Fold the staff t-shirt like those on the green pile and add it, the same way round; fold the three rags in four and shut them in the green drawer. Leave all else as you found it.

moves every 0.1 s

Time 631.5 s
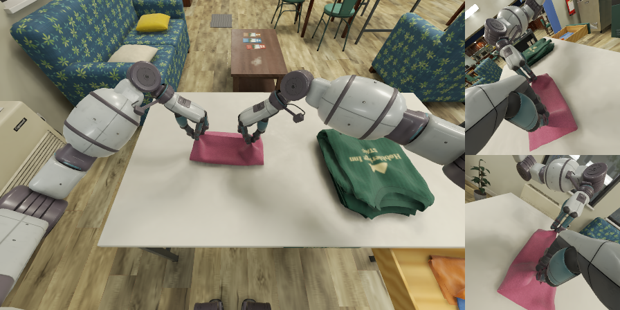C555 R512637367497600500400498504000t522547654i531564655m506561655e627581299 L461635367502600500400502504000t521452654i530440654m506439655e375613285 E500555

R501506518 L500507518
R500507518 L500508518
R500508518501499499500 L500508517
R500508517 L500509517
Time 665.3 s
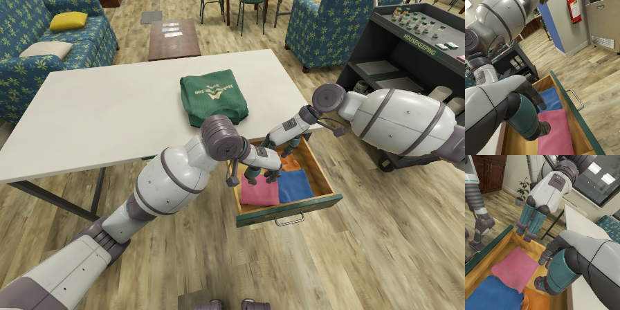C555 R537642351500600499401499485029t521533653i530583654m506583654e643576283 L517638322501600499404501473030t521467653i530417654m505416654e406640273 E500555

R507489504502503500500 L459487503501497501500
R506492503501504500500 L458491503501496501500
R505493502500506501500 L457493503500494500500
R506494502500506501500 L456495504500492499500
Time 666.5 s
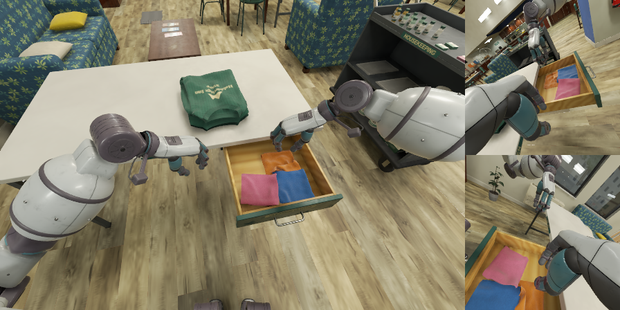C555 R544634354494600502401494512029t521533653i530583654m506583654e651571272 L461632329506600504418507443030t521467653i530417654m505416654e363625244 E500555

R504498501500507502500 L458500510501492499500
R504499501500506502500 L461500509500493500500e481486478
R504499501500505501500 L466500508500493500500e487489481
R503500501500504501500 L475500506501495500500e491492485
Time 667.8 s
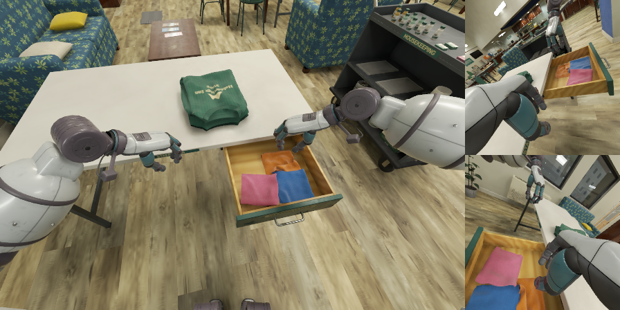C555 R547636355492600503406492532029t521533653i530583654m506583654e654569267 L442632334507600506425509434030t521467653i530417654m505416654e352617231 E500555

R505511505500515499500
R504513505499515499500
R504514505499516499500
R504514505500516499500
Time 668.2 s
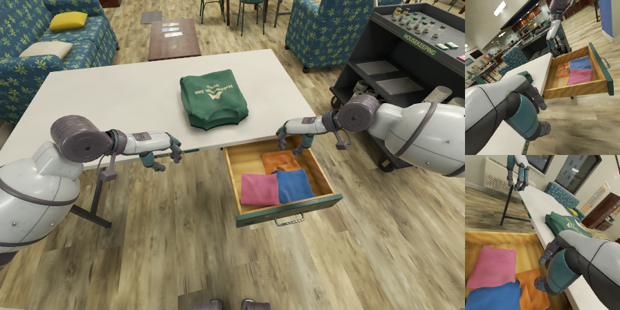C555 R549641358494600502416494554029t521533653i530583654m506583654e655569265 L442632334507600506425509434030t521467653i530417654m505416654e352617231 E500555

R505515505501515499500
R505516505500515499500
R505516506500516499500
R505517506500516499500
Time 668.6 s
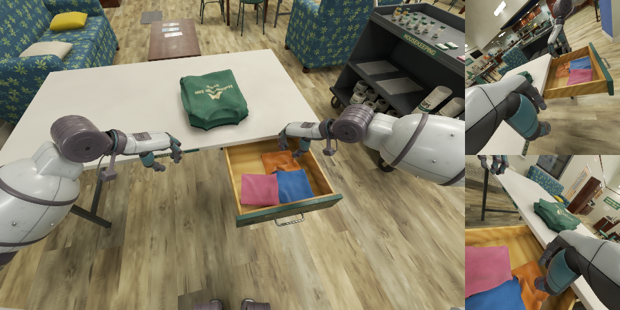C555 R551648360496600503430495572029t521533653i530583654m506583654e655572264 L442632334507600506425509434030t521467653i530417654m505416654e352617231 E500555

R505518506500515499500
R505519506500515499500e496511500
R505519507500516499500
R505520507500516499500
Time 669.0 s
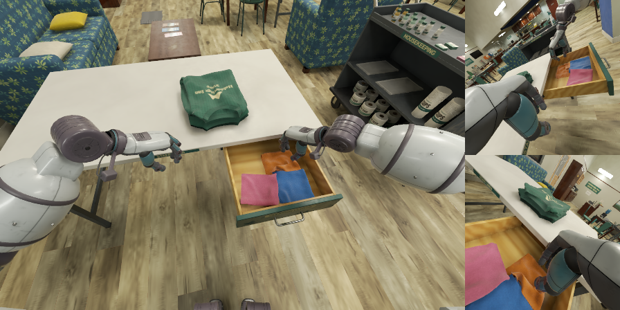C555 R553656363498600503449497586029t521533653i530583654m506583654e653578264 L442632334507600506425509434030t521467653i530417654m505416654e352617231 E500555

R505523506500516499500
R505523506500515499500
R505522506500514499500
R504520506500512499500
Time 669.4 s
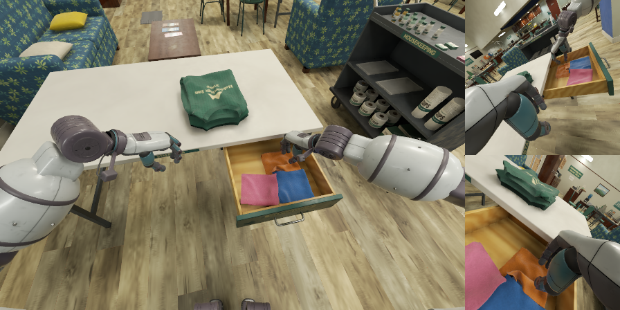C555 R556666366499600502469498595029t521533653i530583654m506583654e649586264 L442632334507600506425509434030t521467653i530417654m505416654e352617231 E500555

R503516504500509500500
R502511503501506500500
R502506501
R500502500500501499500
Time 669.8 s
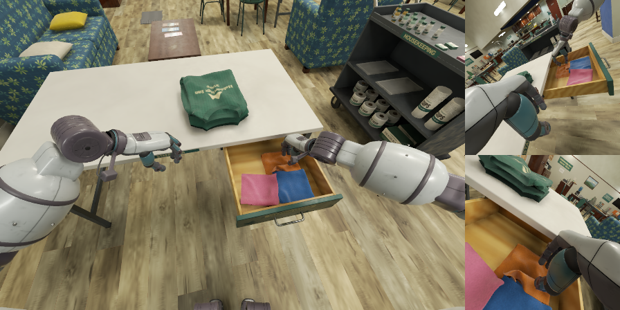C555 R557671367499600503479497598029t521533653i530583654m506583654e647590264 L442632334507600506425509434030t521467653i530417654m505416654e352617231 E500555

hold
R499500500500500500500
Rt500499500i500501500m500501500
R498500499500496500500t500497500i500503500m500503500
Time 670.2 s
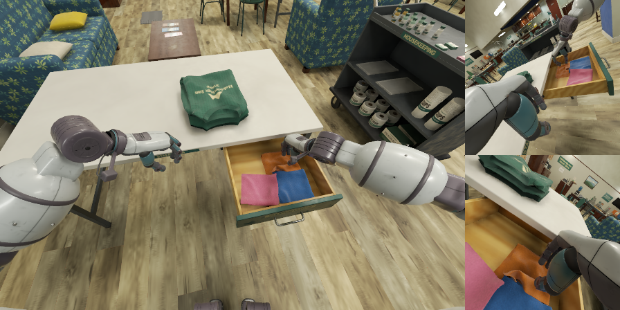C555 R557671367499600502479498598030t521533653i530583654m506583654e647590264 L442632334507600506425509434030t521467653i530417654m505416654e353617231 E500555

R496500497500492500500
R494500496500488500500e504490503
R493500494500486500500
R492500494500484500500
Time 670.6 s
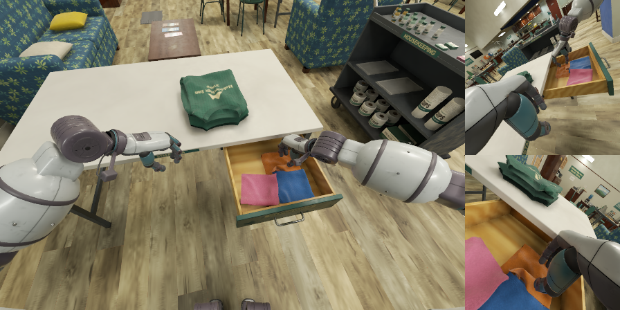C555 R554671365500600503464497593035t521530653i530586654m506586655e648587265 L442632334507600506425509434030t521467653i530417654m505416654e352617231 E500555

R492501493500484500500
R492500494499484501500
R492501493499484501500
R493500494500484500500
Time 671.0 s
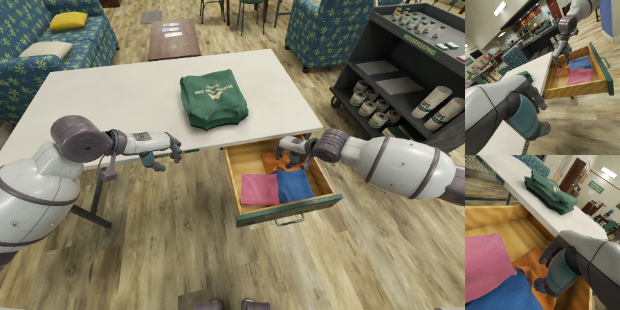C555 R551671363499600502442497582035t521530653i530586654m506586655e649583267 L442632334507600506425509434030t521467653i530417654m505416654e352617231 E500555

R493501493499484500500
R492500494499484500500
R492502494499484501500
R493506493500485501500
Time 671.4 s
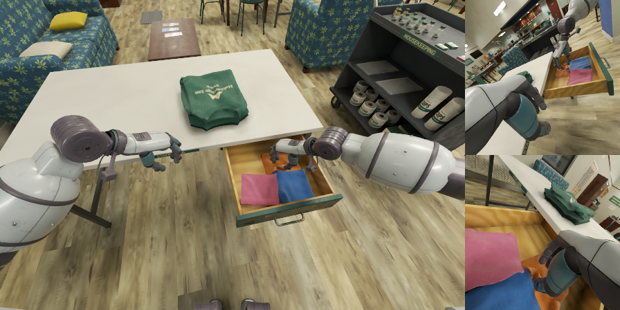C555 R547671360499600502424498565035t521530653i530586654m506586655e649580270 L442632334507600506425509434030t521467653i530417654m505416654e353617231 E500555

R494510494500487500500e496497509
R496512495499491500500e496500508
R499511499e497502505
R500511499
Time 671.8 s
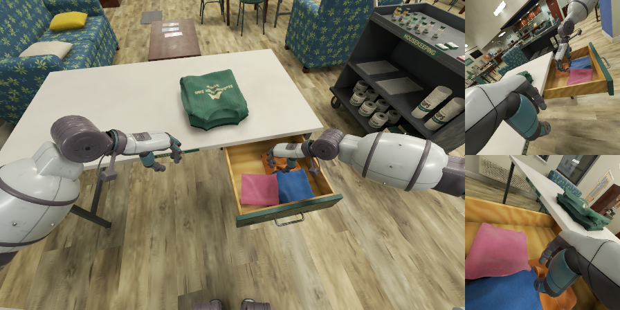C555 R546676358498600501416498555035t521530653i530586654m506586655e648580273 L442632334507600506425509434030t521467653i530417654m505416654e353617231 E500555

R500506501500500500500
R500504500
hold
hold
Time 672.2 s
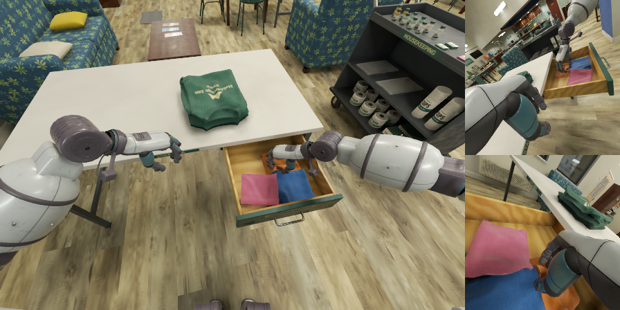C555 R545678358498600501416498555035t521530653i530586654m506586655e647581273 L442632334507600506425509434030t521467653i530417654m505416654e352617231 E500555

hold
Rt500505500i500497500m500496500
Rt500506500i500496500m500495500
Rt500506500i500496500m500495500
Rt500505500i500495500m500495500
Rt500505500i500495500m500495500
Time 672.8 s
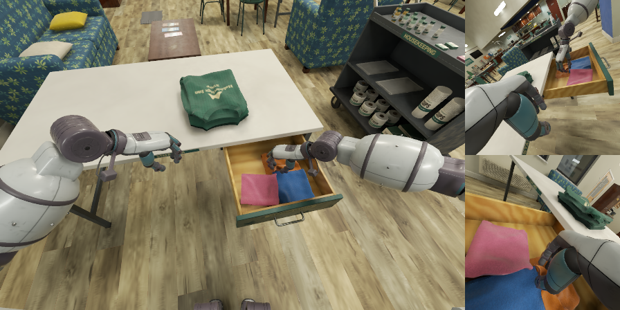C555 R545678358498600501416498555024t521536653i530581654m506581655e647581273 L442632334507600506425509434030t521467653i530417654m505416654e352617231 E500555

Rt500505500i500495500m500495500
Rt500505500i500495500m500495500
Rt500505500i500495500m500495500
Rt500505500i500495500m500495500
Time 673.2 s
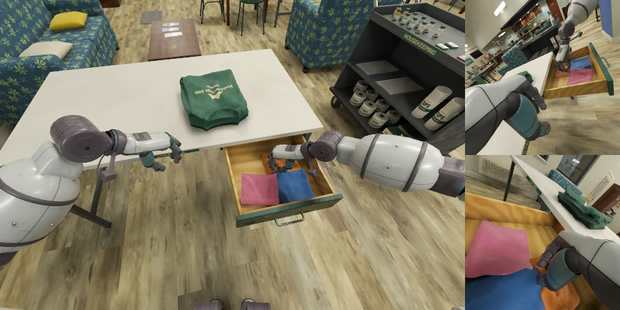C555 R545678358498600501416498555012t521542654i530575655m506574655e647581273 L442632334507600506425509434030t521467653i530417654m505416654e352617231 E500555

Rt500505500i500495500m500495500
Rt500505500i500495500m500495500
Rt500505500i500495500m500495500
Rt500505500i500494500m500494500
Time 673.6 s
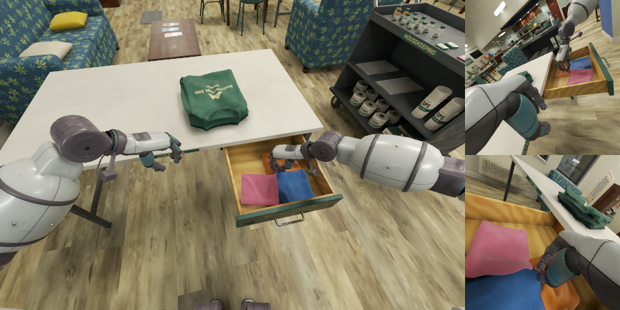C555 R545678358498600501416498555001t522547654i530570655m506569655e647581273 L442632334507600506425509434030t521467653i530417654m505416654e352617231 E500555

Rt500506500i500494500m500494500
Rt500507499i500493499m500494499
Rt500505498i500495498m500499499
Rt501512496i500491497m500497498
Rt502518494i499487495m501495497
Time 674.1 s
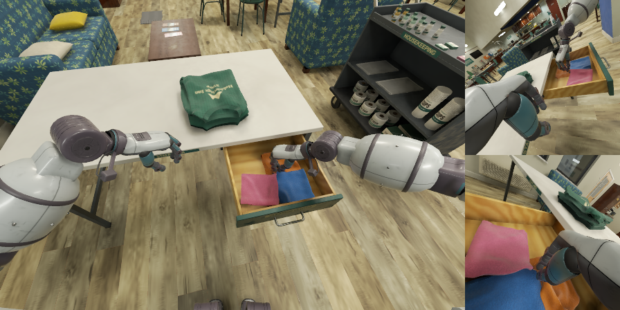C555 R545678358498600501416498555000t521549654i530568656m506563654e647581273 L442632334507600506425509434030t521467653i530417654m505416654e352617231 E500555

Rt502522492i499484494m501494497
hold
hold
Rt502521493
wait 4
R500497499
R499495498
R497493497
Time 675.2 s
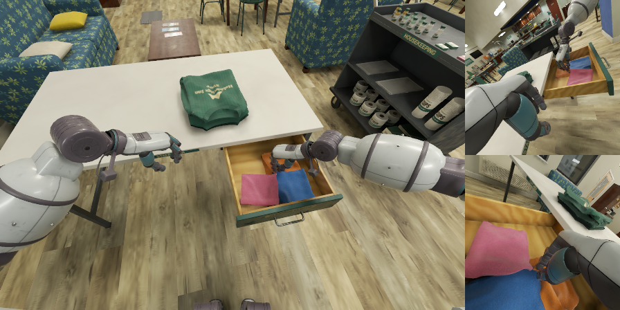C555 R545677357498600501416498555000t521550654i531568656m506563654e647580273 L442632334507600506425509434030t521467653i530417654m505416654e352617231 E500555

R496493496
R494494495
R493496493
R493498493
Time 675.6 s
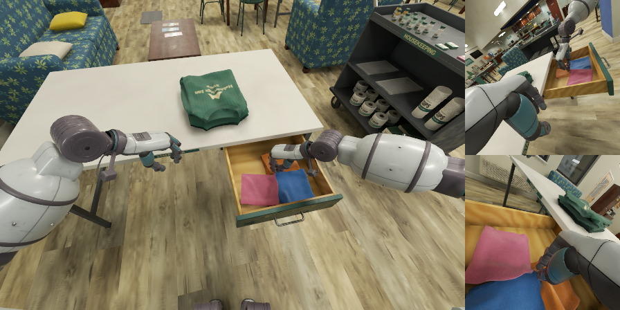C555 R543674355498600501416498555000t521550654i531568656m506563654e648580272 L442632334507600506425509434030t521467653i530417654m505416654e352617231 E500555

R494499494
R496499496
R497500497
hold
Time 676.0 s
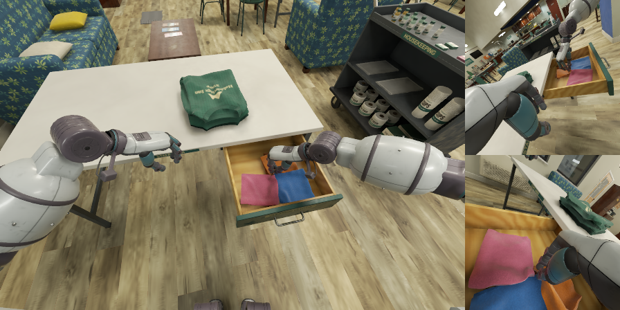C555 R541674353498600501416498555000t521550654i531568656m506563654e648580272 L442632334507600506425509434030t521467653i530417654m505416654e352617231 E500555

hold
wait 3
R501500501
R502501503
R503502504
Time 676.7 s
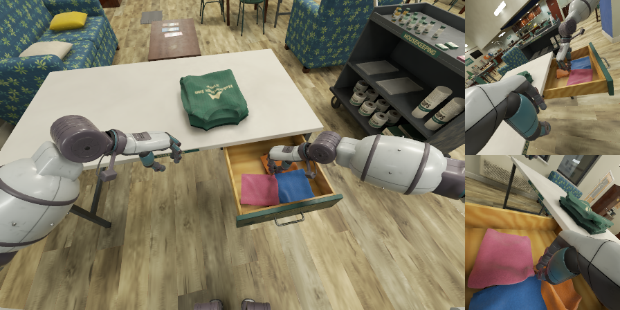C555 R541674354498600501416498555000t521550654i531568656m506563654e648581272 L442632334507600506425509434030t521467653i530417654m505416654e352617231 E500555

R504503505
R504503505
R504503505
R504503505
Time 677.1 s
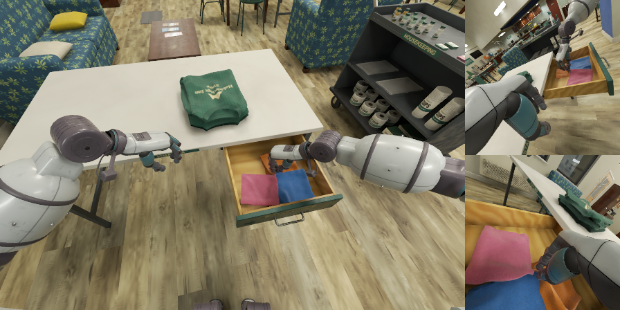C555 R543676356498600501416498555000t521550654i531568656m506563654e647581273 L442632334507600506425509434030t521467653i530417654m505416654e352617231 E500555

R504503505
R503503505
R503502504
R502502503
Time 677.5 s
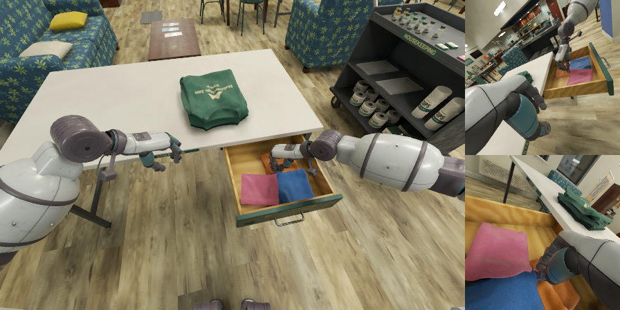C555 R545677358498600501416498555000t521550654i531568656m506563654e647581273 L442632334507600506425509434030t521467653i530417654m505416654e352617231 E500555

R501501502
R501501501
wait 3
Rt502518494i499487495m500496498
Rt501506496i499496497m500504499
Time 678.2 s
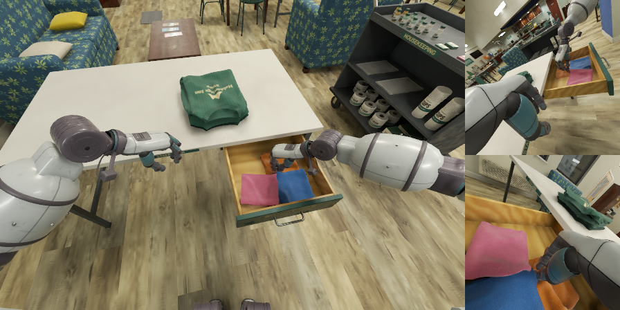C555 R545677358498600501416498555000t521550654i531568656m506563654e647581273 L442632334507600506425509434030t521467653i530417654m505416654e352617231 E500555

Rt500493499i499506499m500512500
Rt500488499i499513500m500512500
Rt500486500i499511499m500513501
Rt500492501i500506500m500506501
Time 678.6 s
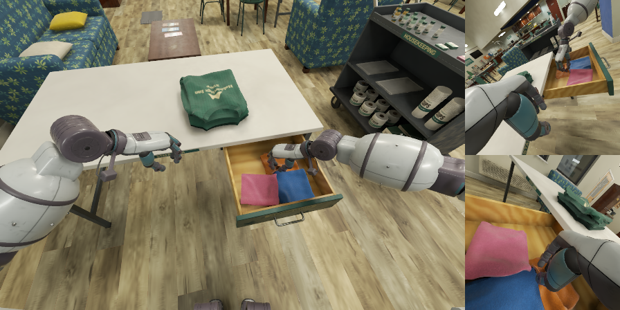C555 R545677358498600501416498555016t521540653i530578655m506575654e647581273 L442632334507600506425509434030t521467653i530417654m505416654e352617231 E500555

Rt500497500
Ri500499500
Rt500501500
R499500500
hold
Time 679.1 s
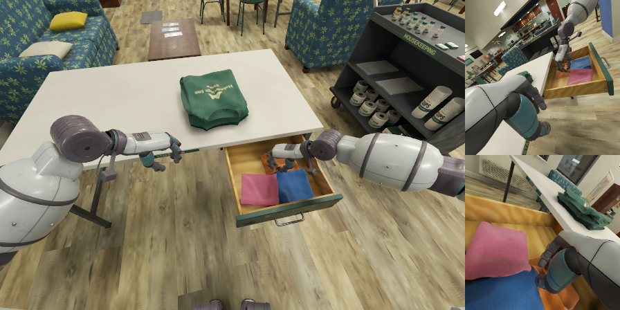C555 R545677358498600501416498555020t521538653i530578655m506578655e647581273 L442632334507600506425509434030t521467653i530417654m505416654e352617231 E500555

hold
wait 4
R500495500t500498500i500502500m500502500
R500490501i500501500m500501500
R501487502500503500500t500496500i500504500m500504500
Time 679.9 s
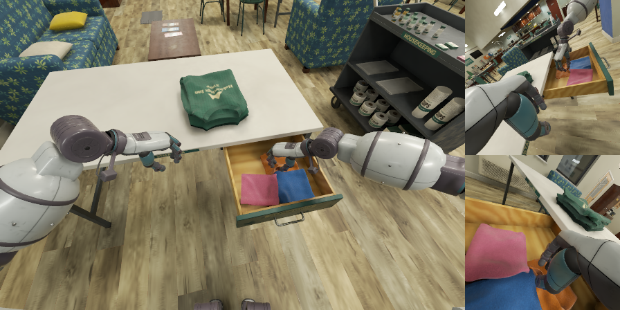C555 R545674359498600501416498555023t521536653i530580655m506580655e647580273 L442632334507600506425509434030t521467653i530417654m505416654e352617231 E500555

R502487502500506500500
R504488502500510500500i500502500
R506491504500514500500e504498493
R507494505500516500500e503500493
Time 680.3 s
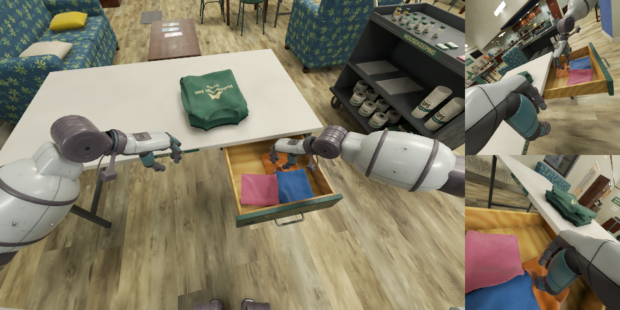C555 R547670360498600501427498568028t521534653i530582655m506583655e649579271 L442632334507600506425509434030t521467653i530417654m505416654e352618231 E500555

R508495506501516500500
R508497506501516500500
R508498506500516500500
R508499505500516500500
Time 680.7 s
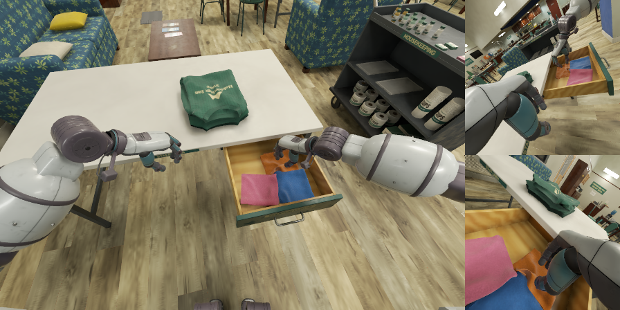C555 R550669363498600502446498584028t521534653i530582655m506583655e649582268 L442632334507600506425509434030t521467653i530417654m505416654e352617231 E500555

R508500505501516500500
R508501505501516500500
R508501506500516499500
R508502506500514499500
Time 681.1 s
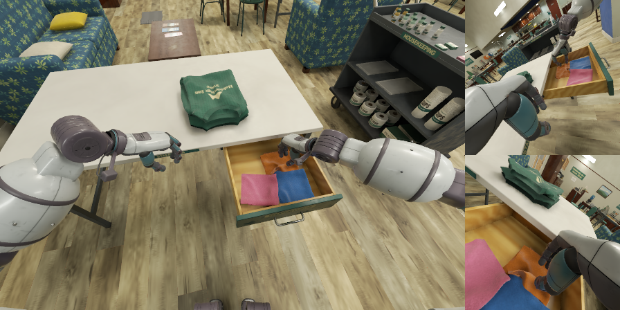C555 R554669365499600502467498594028t521534653i530582655m506583655e649586265 L442632334507600506425509434030t521467653i530417654m505416654e352617231 E500555

R507502505500512500500
R505502503500509500500
R503501502501507499500e499502501
R502501501
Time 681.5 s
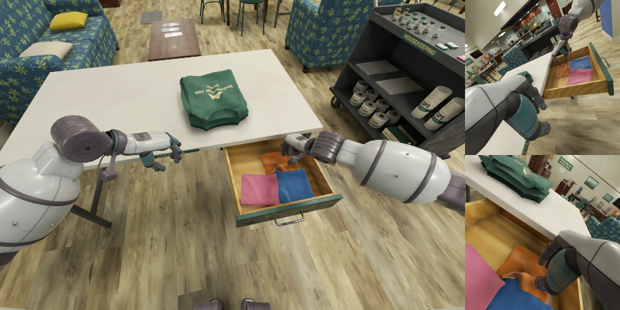C555 R556670366499600502479497598028t521534653i530582655m506583655e648588265 L442632334507600506425509434030t521467653i530417654m505416654e352617231 E500555

hold
hold
hold
R499503500
R498506501
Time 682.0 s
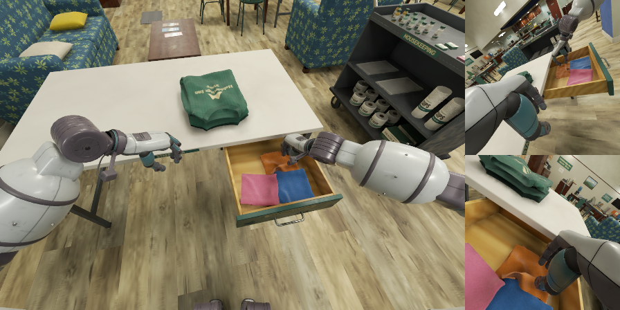C555 R556671366500600503479497598028t521534653i530582655m506583655e648588265 L442632334507600506425509434030t521467653i530417654m505416654e352617231 E500555

R497510501
R497512501
R497513501
R498513500
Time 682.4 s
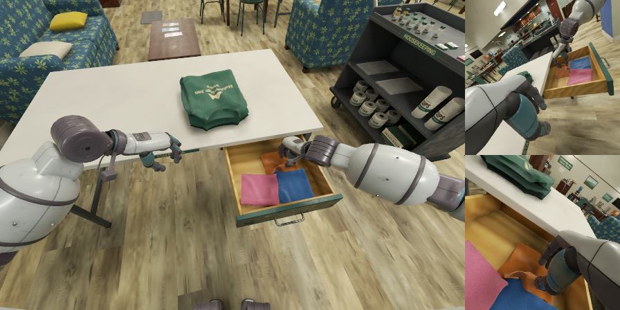C555 R555675367500600503479497598028t521534653i530582655m506583655e646591266 L442632334507600506425509434030t521467653i530417654m505416654e352617231 E500555

R500512500
R501511500
R500508500
R499505500
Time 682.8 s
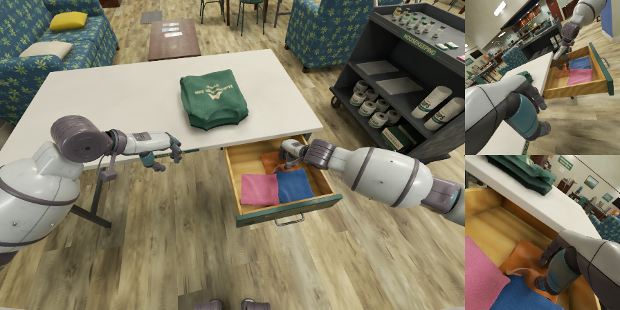C555 R555680367500600503479497598028t521534653i530582655m506583655e645593266 L442632334507600506425509434030t521467653i530417654m505416654e352617231 E500555

R500502500
hold
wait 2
R500501500
hold
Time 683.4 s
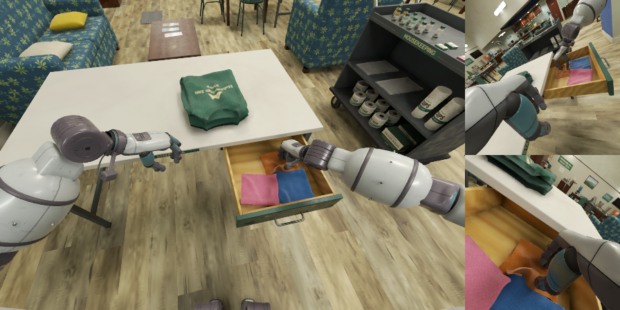C555 R555680367500600503479497598028t521534653i530582655m506583655e645594265 L442632334507600506425509434030t521467653i530417654m505416654e352617231 E500555

R500502500
R500502500
R500502500
R500502500
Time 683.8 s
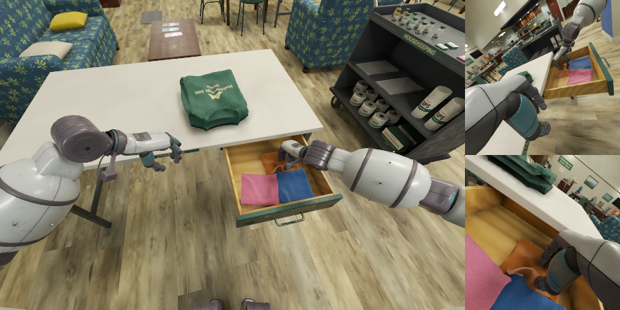C555 R555681367500600503479497598028t521534653i530582655m506583655e644594265 L442632334507600506425509434030t521467653i530417654m505416654e352617231 E500555

R500502500
R500502500
R500502500t500497500i500503500m500502500
R500503498
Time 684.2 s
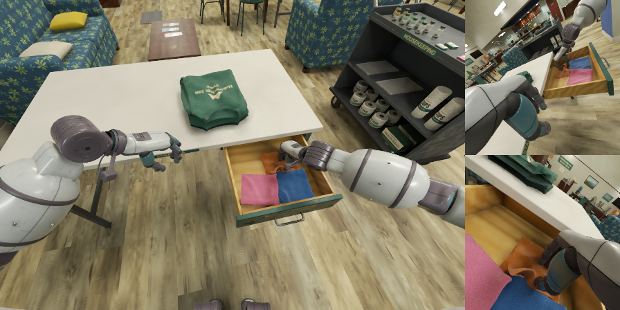C555 R555682367500600503479497598028t521533653i530582655m506583655e644594265 L442632334507600506425509434030t521467653i530417654m505416654e352617231 E500555

R500502497m500502500
R501502497t501494500i500504500m500504500
R501502497t501494500i500502500m500503500
R501502496t501490500i500505500m500505500
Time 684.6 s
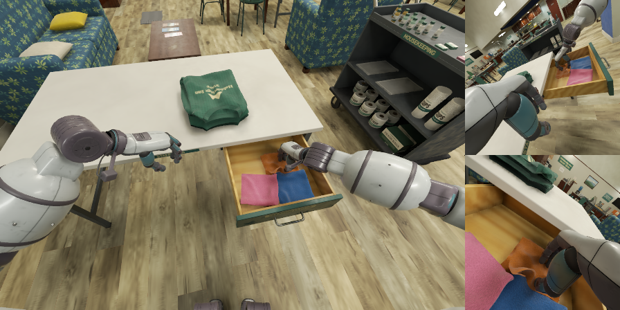C555 R555682366500600503479497598036t521530653i530587655m506587655e645594265 L442632334507600506425509434030t521467653i530417654m505416654e353617231 E500555

R501502496t500493500i500501500m500502499
R501502496t500490501i500504500m500504500
R501502497
R501502497t500489501i500506500m500505500
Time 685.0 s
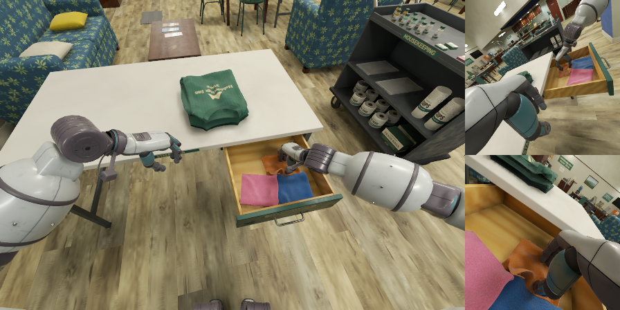C555 R555682364500600503479497598046t521524653i530591655m506591655e645594264 L442632334507600506425509434030t521467653i530417654m505416654e353617231 E500555

R501502497t501488500i500505500m500505500
hold
Rt501491500
Rt500495500
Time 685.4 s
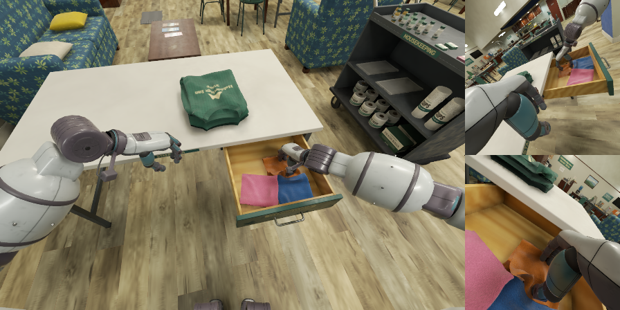C555 R556682364500600502479498598059t522516653i530595655m506595655e645594263 L442632334507600506425509434030t521467653i530417654m505416654e353617231 E500555

hold
Rt500498500
Rt500503501i500498500m500499500
Rt500508500i500496500m500498500
Rt500512499i500494499m500497499
Rt500511499i500495499m500497499
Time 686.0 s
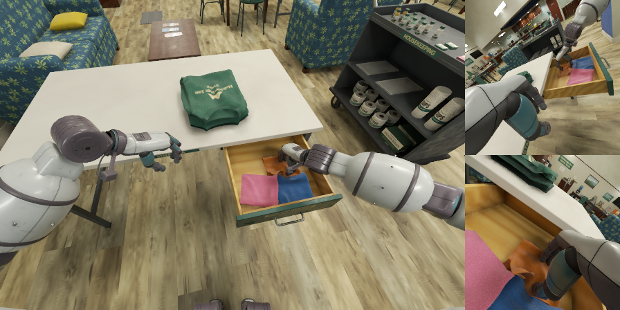C555 R556682364500600502479498598048t522523653i530591654m506593654e645594264 L442632334507600506425509434030t521467653i530417654m505416654e353617231 E500555

Rm500497500 L500500501
Rt500503500m500497500
Rt500501500
R500501500
hold
R500498500500500500500t500499501i500500501
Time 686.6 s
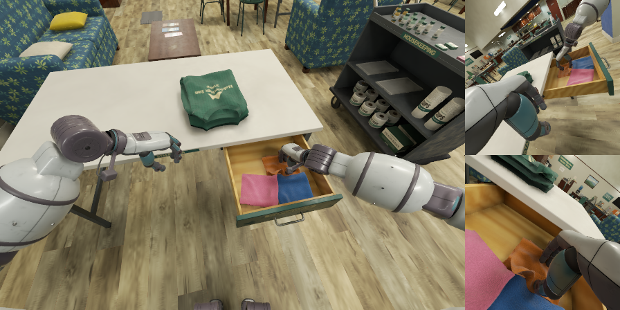C555 R556682364500600502479498598042t521526652i530589654m506590654e645594263 L442632334507600506425509434030t521467653i530417654m505416654e353617231 E500555

R499494500t500498501
R499489501
R500484501t500496500i500505500m500504500
R501481500t500495500i500507500m500506501
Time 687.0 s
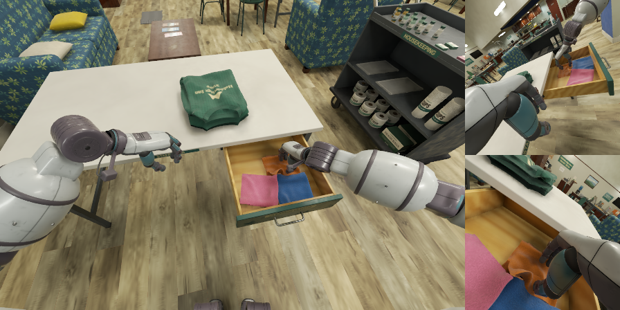C555 R555678364500600502479498598045t521524653i530590655m506590654e646592263 L442632334507600506425509434030t521467653i530417654m505416654e353617231 E500555

R500487500t500496500i500506500
hold
Rm500501500
R500501500
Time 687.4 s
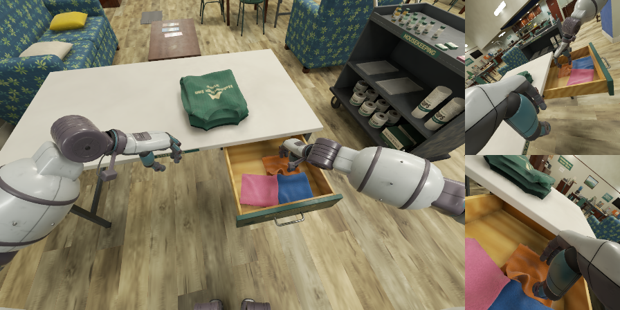C555 R555675364500600502479498598054t521521653i530596655m506596655e647591263 L442632334507600506425509434030t521467653i530417654m505416654e353617231 E500555

R500500500t500502500i500499500m500499500
R501501499499500500500t500506500i500496500m500495500
R502502498498500500500i500495500
R503504498497500499500t500505500i500495500m500495500
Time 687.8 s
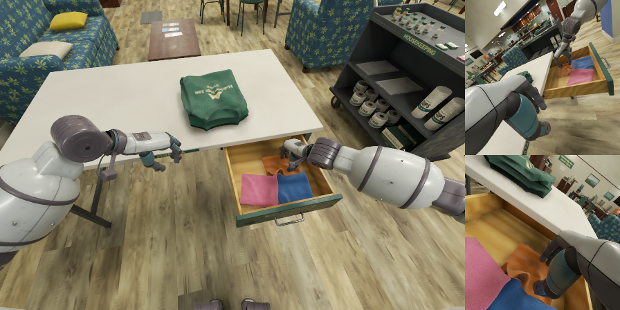C555 R556675363500600500479500598046t521525653i530592655m506591655e647591263 L442632334507600506425509434030t521467653i530417654m505416654e353617231 E500555

R503506498496500499500t500504500i500495500m500495500
R502507498496500499500t500504500i500495500m500495500
R501508499t500500499i500499500m500499500
R501508499t500505499i500497499m500498499
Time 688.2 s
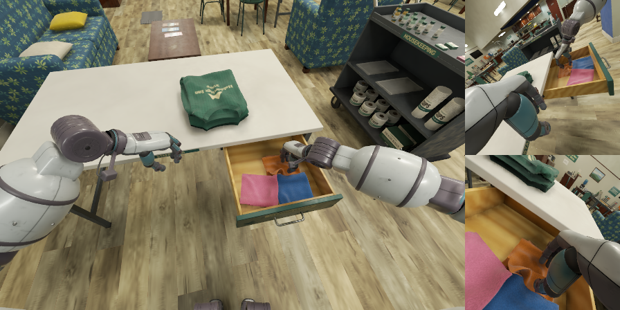C555 R557678362501600496479504598038t521528653i530587655m506587655e646591264 L442632334507600506425509434030t521467653i530417654m505416654e353617231 E500555

R501507499t500501500i500499500m500499500
R501505500t500503500i500497500m500498500
R500504500t501508498i500494499m500497499
R500503500t500499500i500501500m500501500
